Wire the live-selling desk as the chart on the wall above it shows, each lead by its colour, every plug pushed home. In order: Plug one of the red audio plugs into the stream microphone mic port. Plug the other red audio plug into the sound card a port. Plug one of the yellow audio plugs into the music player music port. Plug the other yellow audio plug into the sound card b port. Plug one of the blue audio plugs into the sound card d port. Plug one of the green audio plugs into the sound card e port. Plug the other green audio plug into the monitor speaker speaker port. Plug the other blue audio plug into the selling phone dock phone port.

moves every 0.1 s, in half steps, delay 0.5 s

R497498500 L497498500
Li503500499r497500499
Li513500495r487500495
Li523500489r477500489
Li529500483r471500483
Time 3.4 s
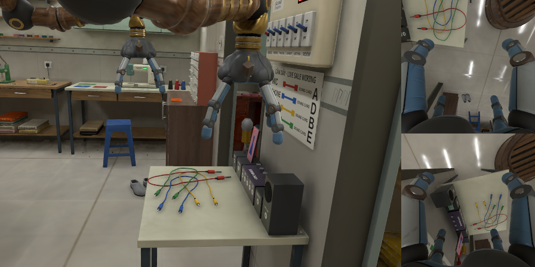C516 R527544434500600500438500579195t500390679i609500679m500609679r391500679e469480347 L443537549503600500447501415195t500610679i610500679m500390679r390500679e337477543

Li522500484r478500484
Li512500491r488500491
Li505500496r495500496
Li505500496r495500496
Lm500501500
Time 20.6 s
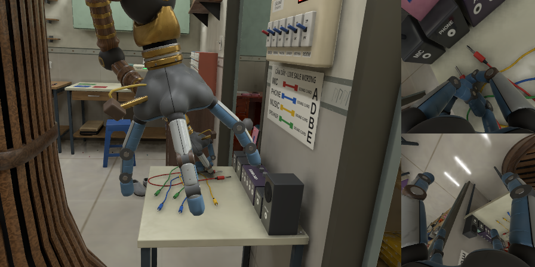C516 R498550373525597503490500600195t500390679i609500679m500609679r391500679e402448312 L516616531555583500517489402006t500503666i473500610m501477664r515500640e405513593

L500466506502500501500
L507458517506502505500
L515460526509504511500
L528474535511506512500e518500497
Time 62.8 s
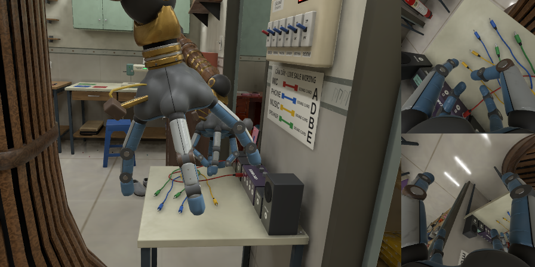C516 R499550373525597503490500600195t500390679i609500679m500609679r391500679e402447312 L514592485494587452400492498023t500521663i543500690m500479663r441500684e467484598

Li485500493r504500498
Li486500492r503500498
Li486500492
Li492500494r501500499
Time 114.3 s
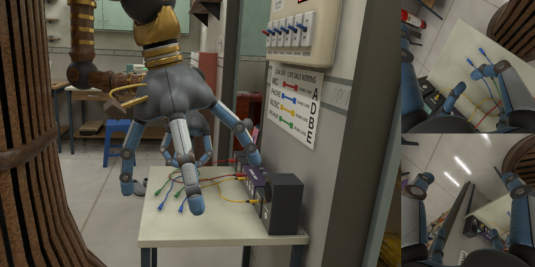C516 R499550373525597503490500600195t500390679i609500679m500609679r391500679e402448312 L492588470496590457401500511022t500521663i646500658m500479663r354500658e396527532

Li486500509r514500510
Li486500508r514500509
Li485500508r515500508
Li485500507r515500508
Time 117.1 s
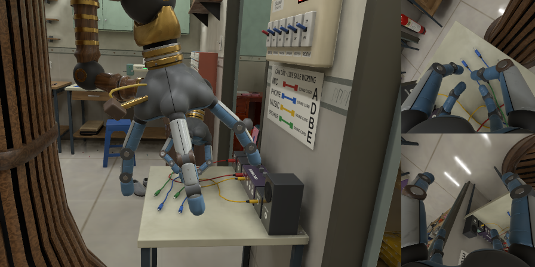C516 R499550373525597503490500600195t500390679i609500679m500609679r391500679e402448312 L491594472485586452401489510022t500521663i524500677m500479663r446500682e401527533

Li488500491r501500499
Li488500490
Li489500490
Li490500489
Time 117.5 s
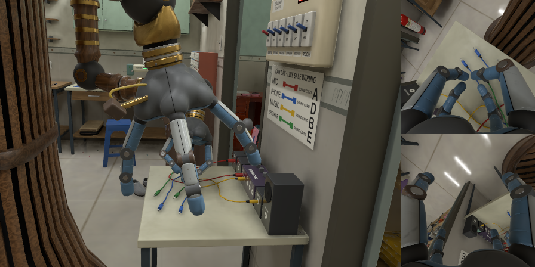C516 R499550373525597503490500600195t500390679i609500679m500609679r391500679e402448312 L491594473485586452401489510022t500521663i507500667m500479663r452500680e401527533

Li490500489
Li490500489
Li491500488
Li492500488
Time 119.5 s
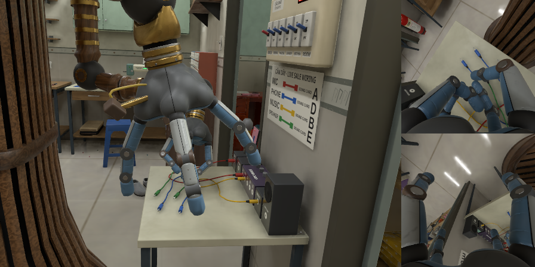C516 R499550373525597503490500600195t500390679i609500679m500609679r391500679e402448312 L491594472485586452401489510022t500521663i474500617m500479663r476500672e401527533

Lr511500490
L497502500r510500490
L497508495r509500490
L496516489r509500489
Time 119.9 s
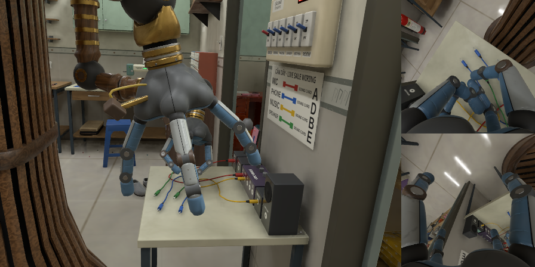C516 R499550373525597503490500600195t500390679i609500679m500609679r391500679e402448312 L491594472485586452401489510022t500520664i474500614m500479663r491500663e401527533

L494530479r508500489
L495542469r508500489
L493548465r508500489
L494548468498498499500r507500489
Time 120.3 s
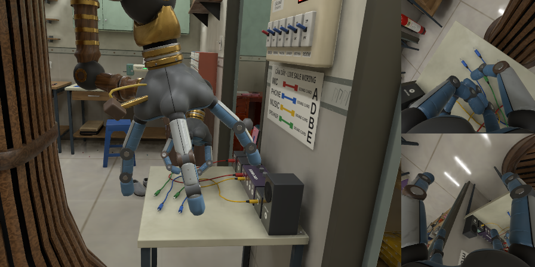C516 R499550373525597503490500600195t500390679i609500679m500609679r391500679e402448312 L491595472485586452401489510022t500521663i474500614m500479663r506500649e401527533

L495544475r507500489
L496538478r507500489
L496530483
L497524492r507500489
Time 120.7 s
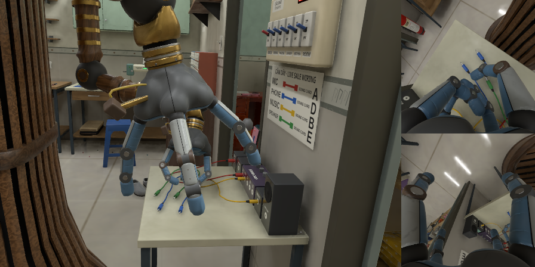C516 R499550373525597503490500600195t500390679i609500679m500609679r391500679e402448312 L490604465485586452401488510022t500521663i473500611m500479663r512500642e404527534

L497518497
L498512499r507500489
L498508499
L497504500
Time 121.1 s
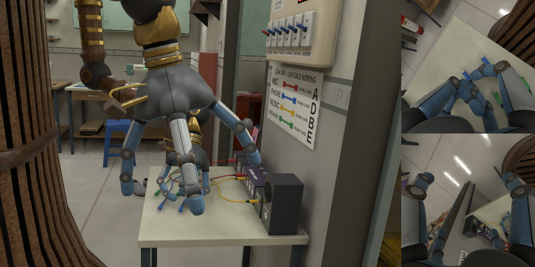C516 R499550373525597503490500600195t500390679i609500679m500609679r391500679e402448312 L490612460485586452401488510022t500521663i473500611m500479663r514500640e406527534

Lr507500488
hold
L497502500
hold
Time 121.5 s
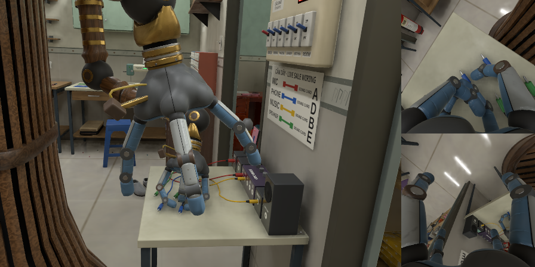C516 R499550373525597503490500600195t500390679i609500679m500609679r391500679e402448312 L490616459486586451401489509022t500521663i473500610m500480662r514500640e408527534

hold
L496500502
L496498502
hold
L497498500
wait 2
Lt500492503m500506501
Lt500492504
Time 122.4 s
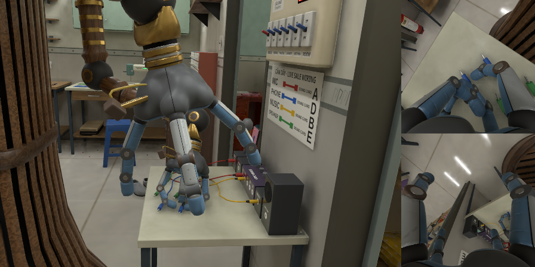C516 R499550373525597503490500600195t500390679i609500679m500609679r391500679e402448312 L490616459486586451401489509021t500521663i473500610m500480662r515500640e408527534

Lt500490502m500506501
Lt500487498m500511492
Lt500487497m500511491
Lt500487496m500511491
Lt500486495m499512491
Lt500485493
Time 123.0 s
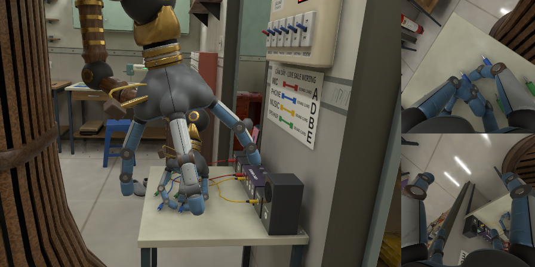C516 R499550373525597503490500600195t500390679i609500679m500609679r391500679e402448312 L490616459486586451401489509010t500514666i473500610m500485664r515500640e408527534

Lt500484491
Lt500481485
Lt500481485
Lt500483486m500517488
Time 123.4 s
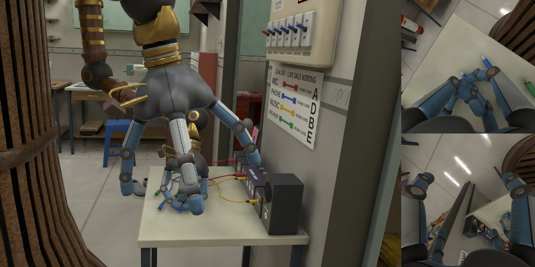C516 R498550373525597503490500600195t500390679i609500679m500609679r391500679e402448312 L489615459486586451401489510003t500506667i473500610m500483665r515500640e408527534

Lt500500496m500497498
Lt500511503m500494499
Lm501489505
Lt500510503m500487506
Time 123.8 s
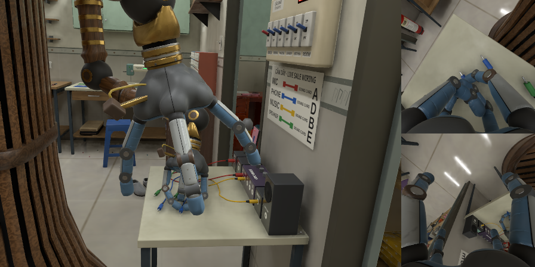C516 R498550373525597503490500600195t500390679i609500679m500609679r391500679e402448312 L489615459486586451401489510002t500502668i473500610m500480666r515500640e408527534

Lt500510503m499487506
Lt500510502m497487506
Lt500510502m495487506
Lt500510502m494487506
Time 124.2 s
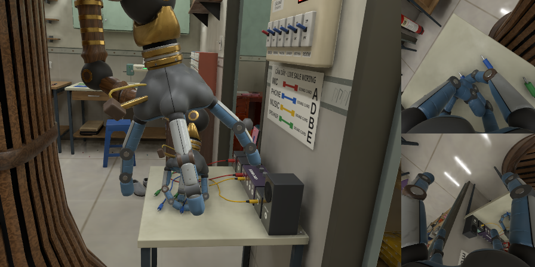C516 R498550373525597503490500600195t500390679i609500679m500609679r391500679e402448312 L490616459486586451401489510006t500504666i473500610m500478664r515500640e408527534

Lt500510501m492487505
Lt500510501m491487505
hold
Lt500492498m499496504
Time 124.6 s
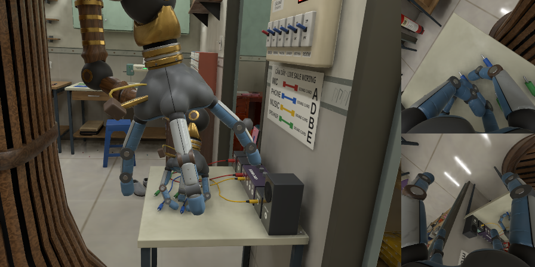C516 R498550373525597503490500600195t500390679i609500679m500609679r391500679e402448312 L490615459486586451401489509022t500515669i473500610m502473666r515500640e408527534

Lt500490498m499497504
hold
L494496500t500497500m497495504
L490486499t500500501m495492505
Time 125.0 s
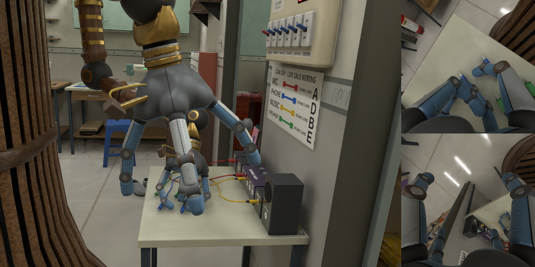C516 R498550373525597503490500600195t500390679i609500679m500609679r391500679e402448312 L490615459486586451401489510038t500529670i473500610m500471666r515500640e408527534

L487472499t500502502m495491505
L486456501t500502503m498492505
L486442501m502503502
L486432501t500501502m503506501
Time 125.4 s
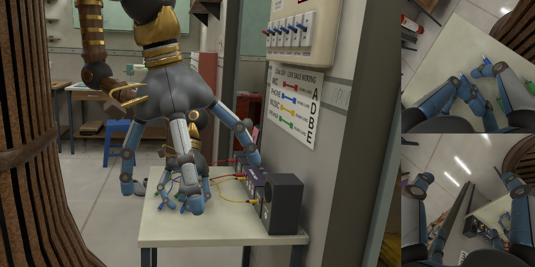C516 R499550373525597503490500600195t500390679i609500679m500609679r391500679e402448312 L490615459486586451401490509028t500521669i473500610m501473666r515500640e408527534

L489424501t500500499m503506501
L490422499t500500498m502506501
L492438501t500501499m501504502
L493458499t500500498m500502502
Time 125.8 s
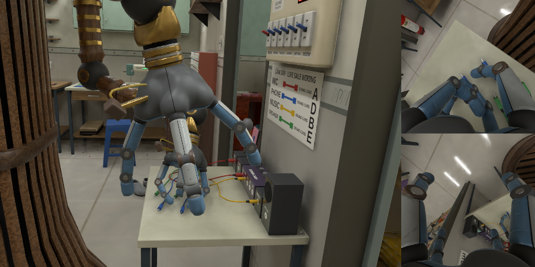C516 R499550373525597503490500600195t500390679i609500679m500609679r391500679e402448312 L487608459486586451401489509040t500522672i473500610m496463673r515500640e402527533

L496478499t500499498m500499503
Lm500497503
Lt500498498m500497503
Lt500498498
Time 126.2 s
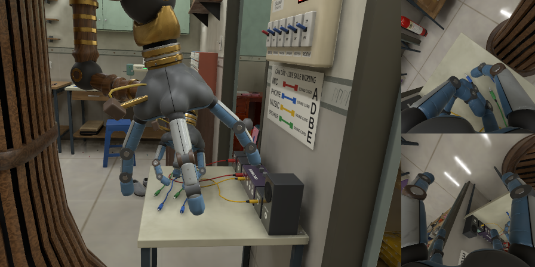C516 R498550373525597503490500600195t500390679i609500679m500609679r391500679e402448312 L485593459486586451401490509033t500522671i473500610m500469674r515500640e399527533

L497498503t500500494i515500534m500489497r487500518
L500498506i579500574m500495489r415500548
L505498510501500498500i659500553m500500485r341500514
L510498516502500494500i659500511m500506489
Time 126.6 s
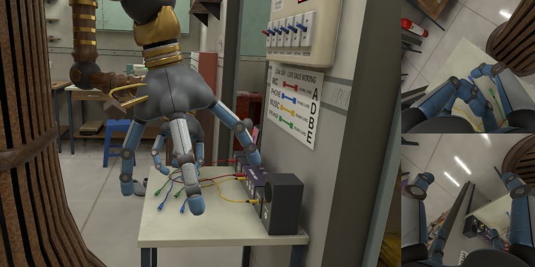C516 R499550373525597503490500600195t500390679i609500679m500609679r391500679e402448312 L485587458486586452401489509032t500522669i473500610m500470677r515500640e398527533

L513498525504500493500i601500473m500509495
L518500531504500493500m500510499
L521500534504500490500t500506500i510500492m500506499
L519500530505500491500t500505500m500506499
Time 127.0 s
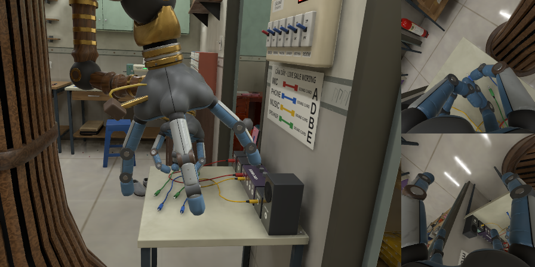C516 R499550373525597503490500600195t500390679i609500679m500609679r391500679e402448312 L485587459486586452401489509038t500521663i511500669m500464671r467500681e399527533

L515498526505500491500t500499500
L511498520504500493500t500495499i499500501m500502499r500500501
L505500512t500492496i495500504m500507495r504500504
L502498507501500498500t500499499i500500501m500502499r500500501
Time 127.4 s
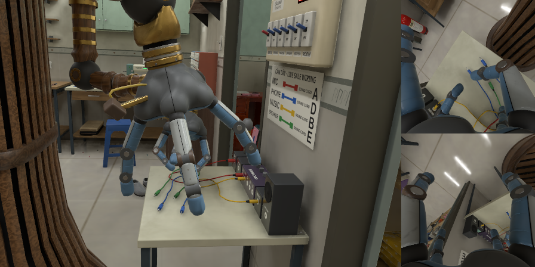C516 R499550373525597503490500600195t500390679i609500679m500609679r391500679e402448312 L489587464491588454401494509027t500521663i644500659m500474664r356500659e397527533

L500498503t500498498i496500503m500506497r504500503
Lt500503502i503500498m500498503r498500498
Lt500502502r497500497
Lr495500496
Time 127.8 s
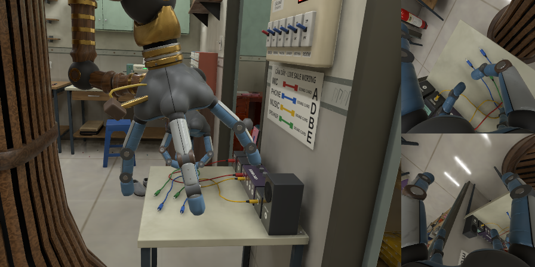C516 R499550373525597503490500600195t500390679i609500679m500609679r391500679e402448312 L493587469495590456400500510025t500522663i646500657m500478663r354500657e397527533

Lr495500496
hold
hold
Li505500495r495500495
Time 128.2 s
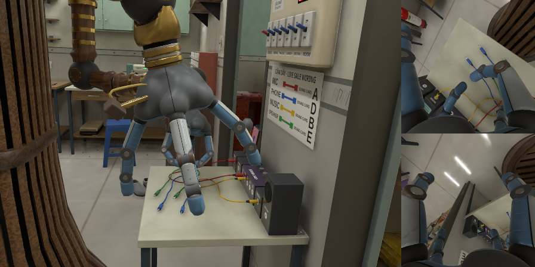C516 R499550373525597503490500600195t500390679i609500679m500609679r391500679e402448312 L493587470496590457400500510017t500519661i643500659m500482660r360500663e397527533

Li490500509r507500506
Li487500511r511500509
Li487500511r513500510
Li486500510r514500510
Li486500509r514500509
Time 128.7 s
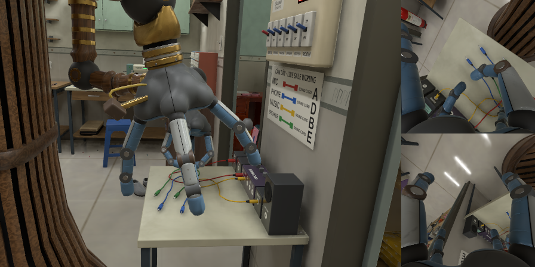C516 R499550373525597503490500600195t500390679i609500679m500609679r391500679e402448312 L493587470496590457400500510022t500521663i647500657m500479663r355500659e397527533

Li486500509r515500508
Li485500508r515500508
Li485500507r515500507
Li485500507r516500506
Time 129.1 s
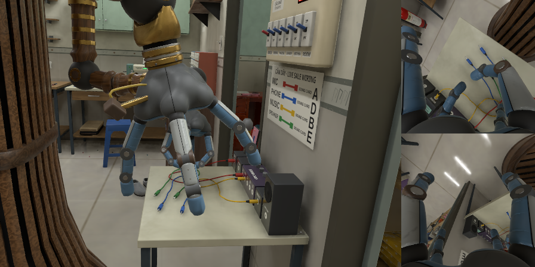C516 R499550373525597503490500600195t500390679i609500679m500609679r391500679e402448312 L493587470496590457400500510022t500521663i636500666m500479663r365500667e397527533

Li484500506r516500506
Li484500505r516500505
Li484500505r516500504
L497500503i484500504r516500503
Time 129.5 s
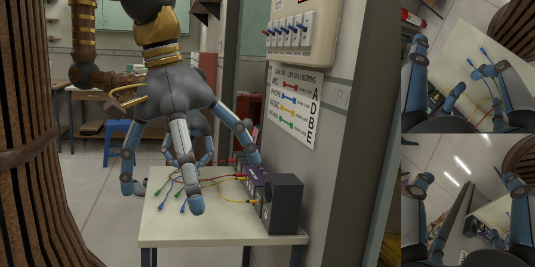C516 R499550373525597503490500600195t500390679i609500679m500609679r391500679e402448312 L493587470496590457400500510022t500521663i620500677m500479663r383500677e397527533

L497502503499500502500i484500503r513500502
L497504503497500503500i483500503r511500501
L499504504497500503500i483500502r508500500
L498508506499500504500i483500501r507500500
